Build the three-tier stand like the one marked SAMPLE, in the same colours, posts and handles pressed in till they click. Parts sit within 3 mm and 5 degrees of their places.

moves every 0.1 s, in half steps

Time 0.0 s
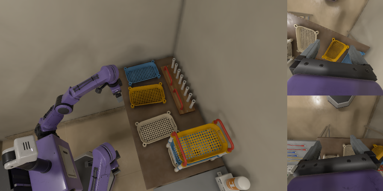C561 R453733281500600500453500588094e435712206 L450728376500600500453500588094e381716354

hold
R500498500 L500498500
R500490500e500492500 L500490500e500492500
R500480500e500482500 L500482500e500480500
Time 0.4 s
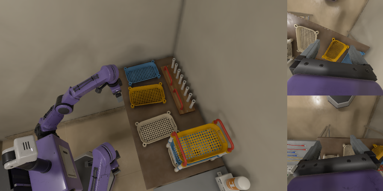C561 R453732281500600500453500588094e434711206 L450727376500600500453500588094e382716354

R498470500e500470500 L500470500e498466500
R498462500e500460500 L500460500e500458500
R500452500e500452500 L500450500e502454500
R500442500e496446502 L500440500e510458499
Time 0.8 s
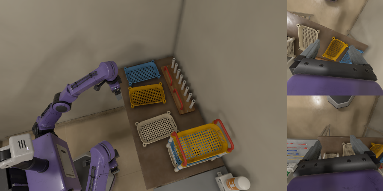C561 R453724281500600500453500588094e434705206 L450720376500600500453500588094e381709354

R500436500e494442503 L500436500e514462498
R500438500e496442502 L500438500e510456499
R500442500e498444502 L500442500e506452499
R500446500e500446500 L500444500e500448500
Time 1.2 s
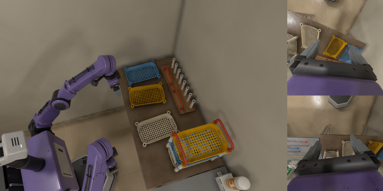C561 R453713281500600500453500588094e434694207 L450709376500600500453500588094e383701354

R500444500e498444500 L500442500e500448500
R500444500e498444500 L500444500e500446500
R498444500e498444500 L500444500e500446500
R498444500e500446500 L500444500e500446500
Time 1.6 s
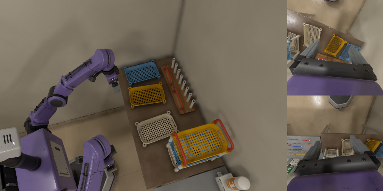C561 R453703281500600500453500588094e434684207 L450699376500600500453500588094e383691354

R500444500e500446500 L500444500e500446500
R500444500e500446500 L500444502e500446500
R500444500e500446500 L500444500e500446500
R500444500e500446500 L500444500e500446500
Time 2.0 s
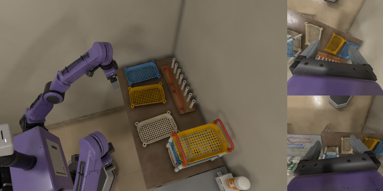C561 R453693281500600500453500588094e434674207 L450689376500600500453500588094e383681354

R500446500e500446500 L500444500e500446500
R500446500e500446498 L500446500e498444500
R500444498e498446500 L500444500e500446500
R500446498e500446500 L500446500e498446502
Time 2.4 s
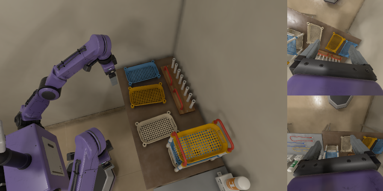C561 R453684281500600500453500588094e434665207 L450679376500600500453500588094e383671354

R500446500e500446500 L500444500e500446500
R498446500e500446500 L500444500e500448500
R500444500e500446500 L500444500e500446500
R500444500e500446500 L500444500e500446500
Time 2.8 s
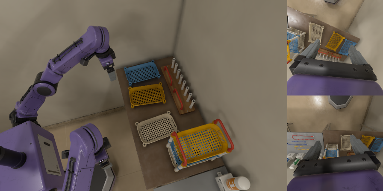C561 R453674281500600500453500588094e434655207 L450669376500600500453500588094e383662354

R500446500e500446500 L500446500e498446500
R498450500e502448500 L500450500e494442501
R498458500e506454497 L500458500e486434502
R500468500e506464495 L500468500e486444502
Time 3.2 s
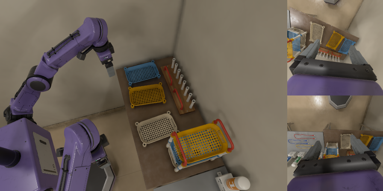C561 R453665281500600500453500588094e434646206 L450661376500600500453500588094e382651354

R500480500e504476498 L500480502e492464501
L500490500
hold
hold
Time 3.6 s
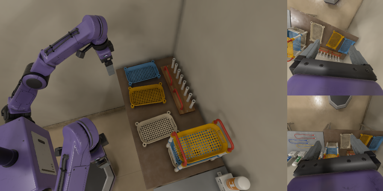C561 R453664281500600500453500588094e435643206 L450659376500600500453500588094e381647354

hold
hold
B501500499
B507500495
B518500488
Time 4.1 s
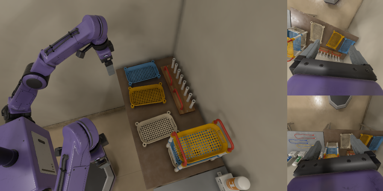C561 R453663280500600500453500588094e435643206 L451659376500600500453500588094e382647354

B531499479
B542499471
R516504502 L516506502 B552498465
L512504501 B559498460
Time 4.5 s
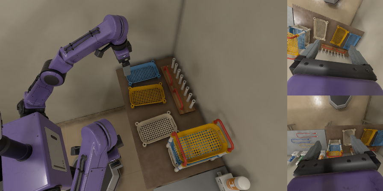C561 R468664279500600500460500592094e444643206 L474659375501600500460500592094e404647359

B564497457
B566497456
L500498496 B566497456
B564498458
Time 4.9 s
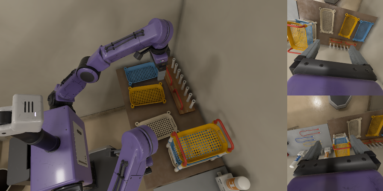C561 R494664275500600500473500596094e460643206 L512659368500600500473500596094e440647362

B559498461
B551498465
B541499471
B531499480
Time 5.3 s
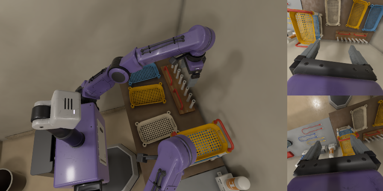C561 R515664269500600500483500599094e473643204 L543660360500600500483500599094e469647361

L486494502 B519499488
R490496503
hold
hold
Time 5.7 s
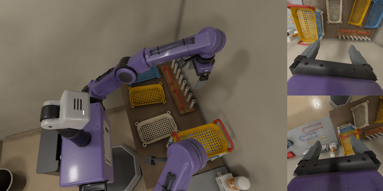C561 R518664268500600500485500599094e476643203 L548659358500600500485500599094e475647361

hold
hold
R506502497
hold
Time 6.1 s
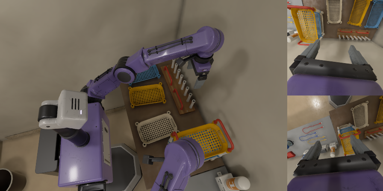C561 R518664267500600500485500599094e476643203 L547659358500600500485500599094e475647361

hold
hold
L497524510498490500497 B500500500
L502554520496478502492
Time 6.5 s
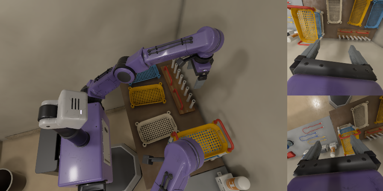C561 R517663267500600500485500599094e475643203 L547660358500600500484500599091e474646361

L506586532494464503500
L505602540494458503495
L503612544492454503500
L503616544493452505495
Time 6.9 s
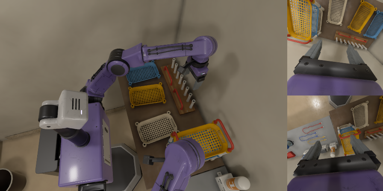C561 R518664267500600500485500599094e476643203 L548677364498600496461503592081e467640366

L505616542493450505500
L507618540493450505496
L507618542492450503500
L505618544492450503495
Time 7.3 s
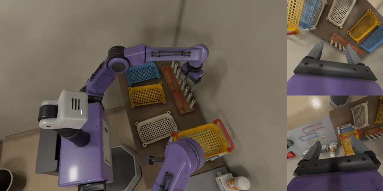C561 R518664267500600500485500599094e476643203 L549698372497599490435505576072e467641370

L505616544494452505500
L505616544494452505495
L505616542493452505500
L505616542492450503495
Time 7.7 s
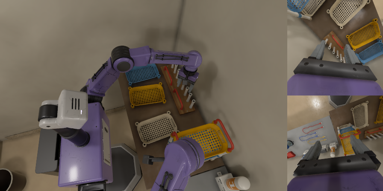C561 R518663267500600500485500599094e476643203 L550719380498599485415506553062e471645374

L505616542492450503500
L507618542494450505495
L507618543494452505500
L507618543494452505495
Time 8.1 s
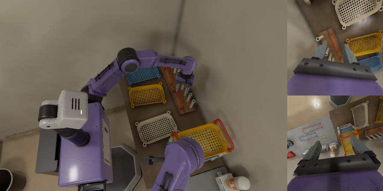C561 R518663267500600500485500599094e476643203 L551740387500598481403505524052e476653378

L507616543492452503500
L505616542492450503495
L507614542492452503500
L507608540494454503500
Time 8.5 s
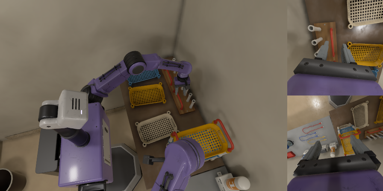C561 R518664267500600500485500599094e476643203 L552761395504597476400502494042e482664383

L506594536496460502500
L505572528496470502500
L504542516498482500500
L501518506500492500497
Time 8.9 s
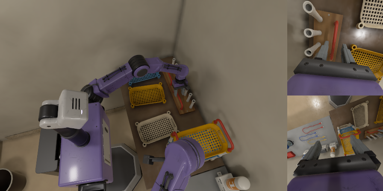C561 R518664268500600500485500599094e476643203 L553775400506597475403500474042e486674386

L500502500500498498497
hold
hold
L500500500500500500500
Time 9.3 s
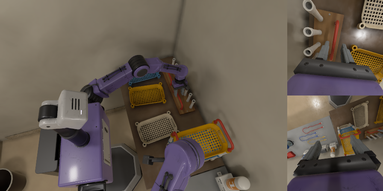C561 R518663267500600500485500599094e476643203 L553775400508596475404500473039e486674386

hold
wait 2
L504520496
L507540493
L509556489500502502500
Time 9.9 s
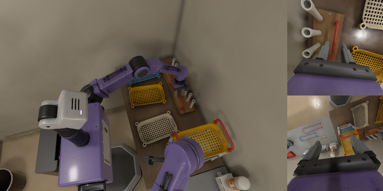C561 R517663267500600500485500599094e476643203 L553778400507597475404500473039e487677386

L509558487
L507552487
L503540490
L501522494
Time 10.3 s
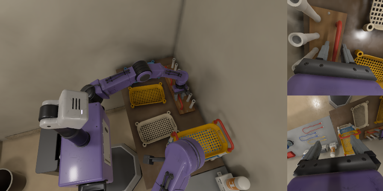C561 R518664268500600500485500599094e476643203 L554788397506597475403499474039e489684386

L500510498
hold
hold
hold
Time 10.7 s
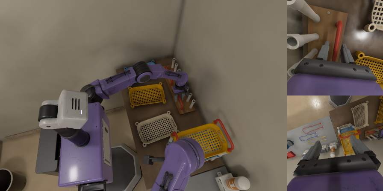C561 R518664267500600500485500599094e476643203 L554789397506597475403500474039e489685385

L500498500500500500461
hold
hold
hold
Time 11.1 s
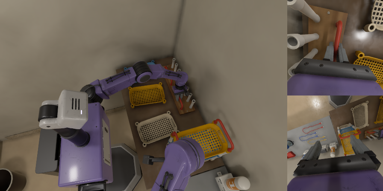C561 R518664267500600500485500599094e476643203 L554789397506597475403500474016e489685385

L500484500
L498454500
L480430500
L446420502500502500500
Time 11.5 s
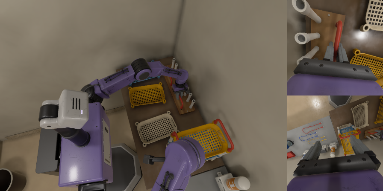C561 R518664268500600500485500599094e476643203 L553781397507597475403500474016e488679385

L410436504
L382460507500504500500
L366480509500506500500
L360492510500506502500
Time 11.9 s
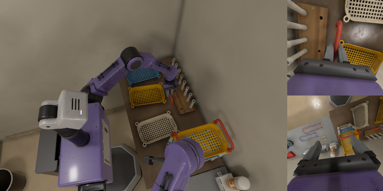C561 R518663267500600500485500599094e476643203 L533774399507597475403501476016e478661388

L360494508498506502500
L360496508498506502500
L360496506500506502500
L360498508500506502500
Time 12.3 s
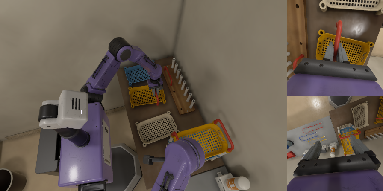C561 R518664267500600500485500599094e476643203 L508773400506597475402501479016e466650393

L360498508500506502500
L358500510500506502500
L360500508500506502500
L362500508500506502500
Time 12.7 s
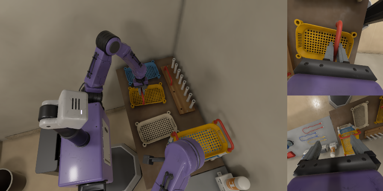C561 R518664268500600500485500599094e476643203 L484773402505597475402501483016e453644397

L374500506
L394500506500504502500
L428502504
L462500502
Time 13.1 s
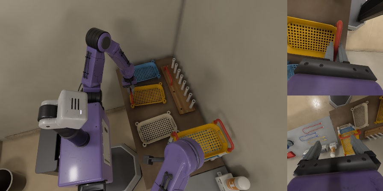C561 R517663267500600500485500599094e476643203 L467773403504597475401500485016e442641399

hold
hold
hold
hold
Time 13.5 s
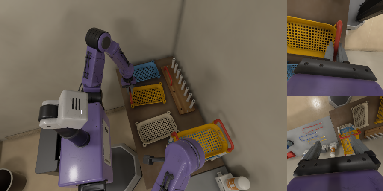C561 R518664267500600500485500599094e476643203 L466773403504597475401500485016e442641399

L500520502500500498500
L500538502
L502548502498500498500
L502542502
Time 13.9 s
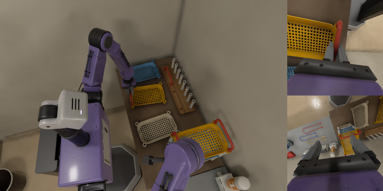C561 R518663267500600500485500599094e476643203 L466779403504596474401500485016e443645403

L500536502500500498500
L500532500
L498532496
L500532498
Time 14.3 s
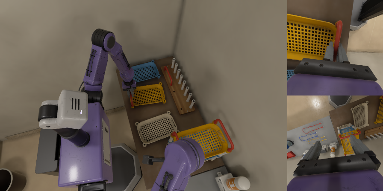C561 R517663267500600500485500599094e476642203 L466784403505596474401501485016e445650408

L500526498
hold
hold
L500522498
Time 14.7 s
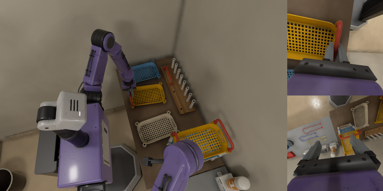C561 R517664267500600500485500599094e476643203 L466784403506597475401502485016e445650408

L500506498
L500492500
L500488500
hold
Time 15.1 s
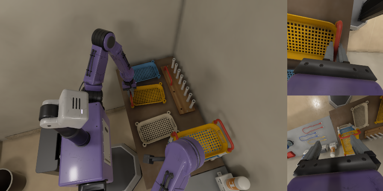C561 R518664268500600500485500599094e475643203 L466783403505596474401501485016e445649407

L498492498
hold
hold
hold
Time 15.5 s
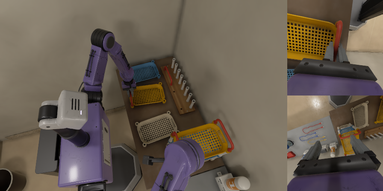C561 R518663267500600500485500599094e475643203 L466783403505596474401501485016e445648407

L502506502
L500510500500500500525
L500510500
hold
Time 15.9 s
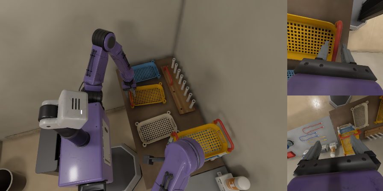C561 R518663267500600500485500599094e476642203 L466784403505596474401501485041e445649407

hold
L500496500
L499472506
L500444516
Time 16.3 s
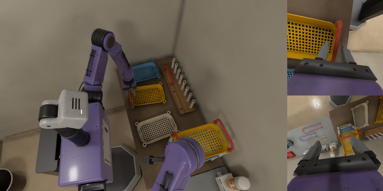C561 R518663268500600500485500599094e476643203 L466782404505596474401501485041e445649407

L518424532504498498500
L544422547506498495500e481458456
L575442560509496495500e503478472
L598464567511494493500
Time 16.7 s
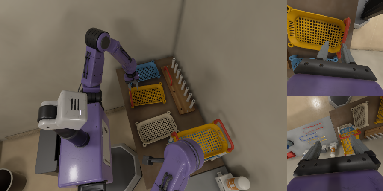C561 R517663267500600500485500599094e476643203 L475769412508597478401504483041e441641399

L613482572513492492500
L617488573515492490500
L617492571515492490500
L615496570515492490500
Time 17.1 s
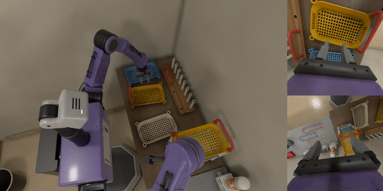C561 R518664268500600500485500599094e476643203 L495767425513598487403510479041e450644399

L615504570515492490500
L615514571515492490500
L615522573515492490500
L615528571515492490500
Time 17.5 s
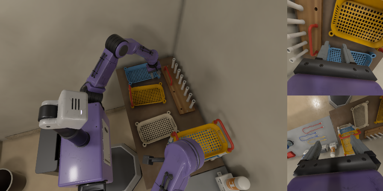C561 R518663267500600500485500599094e476643203 L515769438519598496404517476041e461653401

L611530570515494490500
L606530566515494490500
L589524556513494490500
L571520544511494491500
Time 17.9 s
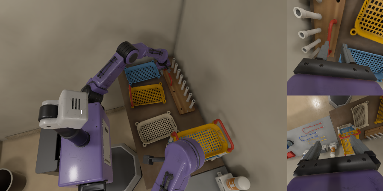C561 R518664267500600500485500599094e476643203 L533774448523597504406524474041e472666402

L541512528
hold
hold
hold
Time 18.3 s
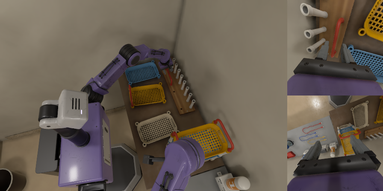C561 R518663268500600500485500599094e476643203 L537775451525597507407526474041e474671402

L500500500
L502504502
L507520505
L511538509500500502500
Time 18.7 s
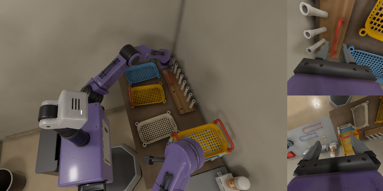C561 R518663267500600500485500599094e476642203 L538777451525597507407526474041e474672402

L513554509
L515560508
L513554505
L510542503
